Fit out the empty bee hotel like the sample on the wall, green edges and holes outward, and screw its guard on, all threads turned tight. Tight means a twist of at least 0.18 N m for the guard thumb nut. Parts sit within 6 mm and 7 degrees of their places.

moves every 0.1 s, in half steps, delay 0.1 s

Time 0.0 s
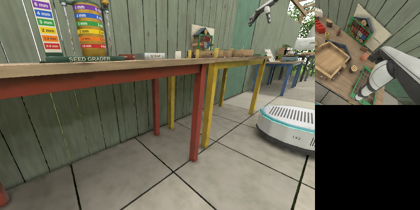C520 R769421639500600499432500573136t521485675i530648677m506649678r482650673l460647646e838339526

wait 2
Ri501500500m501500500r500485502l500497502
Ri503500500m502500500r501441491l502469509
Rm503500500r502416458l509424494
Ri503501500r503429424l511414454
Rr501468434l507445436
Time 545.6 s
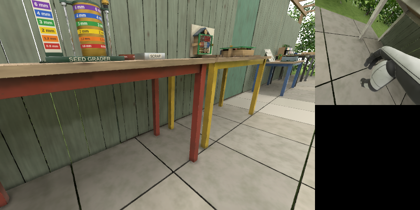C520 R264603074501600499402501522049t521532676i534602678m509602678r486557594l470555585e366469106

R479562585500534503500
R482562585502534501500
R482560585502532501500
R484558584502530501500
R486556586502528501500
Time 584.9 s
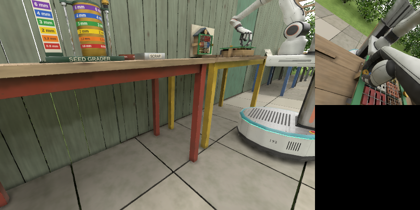C520 R739474637500600499550499414016t522546677i533585678m509584678r485561579l469560572e756379573

Rt501517495i498490497m500492497
Rt500508498i499495499m500497499
Rt500499500i500501500m500501500
Rt500499500
Rt500499500i500502500m500502500
Rt500498500i500502500m500502500
Rt500496500i500504500m500504500
Rt500493500i500507500m500507500r500498506l501497504
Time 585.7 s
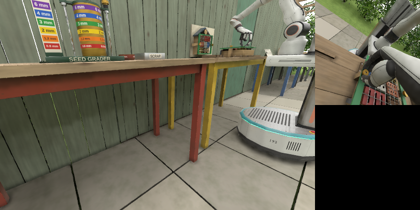C520 R739474637499600499551500414022t522544677i534587679m509587678r485561579l469560572e756379573

Rt500496500r500498505l500498504
Rr500497509l501497508
Rr500500506l501499504
Rt499501500r500500505l501500502
Rr500500503l501500502
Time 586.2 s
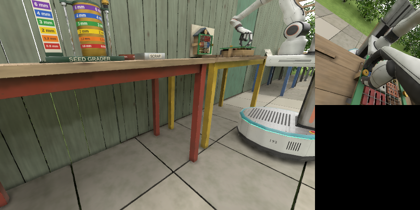C520 R739474637499600499551500414034t522538677i534594679m509594678r486558588l469556580e756379573

R501496498500476500500r500500503
R501494498500442500500l500500502
R500494497500414500500r500499502l500500503
R498492499501402498500
R498494499501396498500r500499501
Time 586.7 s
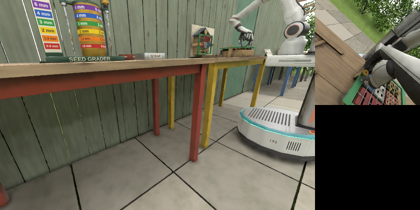C520 R739474637499600499579500438033t521539677i534594679m509594678r486558592l469556582e755376567

R500494497501394498500r500499501l501499501
R500496497503394500500
R500496497503396500500
R501498496503398500500
R501498496503394500500
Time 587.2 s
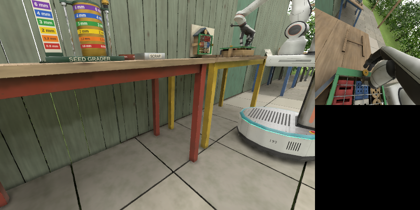C520 R739473637500600498595501531033t521539677i534594679m509594678r486557594l470555585e764369545

R501496496504398501500
R502496497503404502500
R502496497503418502500
R501496498503438502500
R501498498503452502500
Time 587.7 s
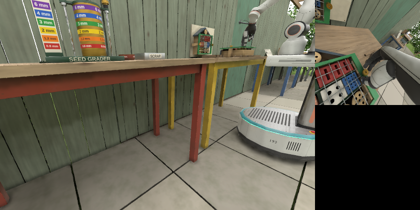C520 R739473636500600499533501594033t521539677i534594679m509594678r486557594l470555585e779369521

R503498500503456502500
R503498500503458502500
R502496501503462502500
R502498501502466501500
R502498501502468501500
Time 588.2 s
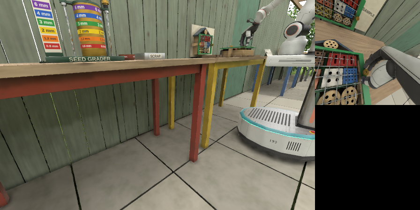C520 R739473636499600500496500600033t521539677i534594679m509594678r486557594l470555585e780371513

R502498501500470503500
R503498500500470503500
R502500501502468501500
R500500500502468501500
R500498500499468502500
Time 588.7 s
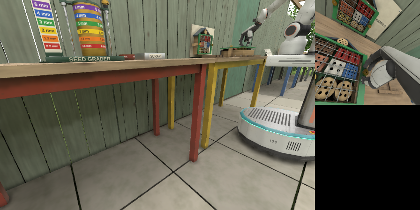C520 R740473636498600501463498593033t521539677i534594679m509594678r486557594l470555585e776370513

R503498500499464502500
R502500501500460500500
R502500501502456501500
R502500501500452503500
R502500501499450502500
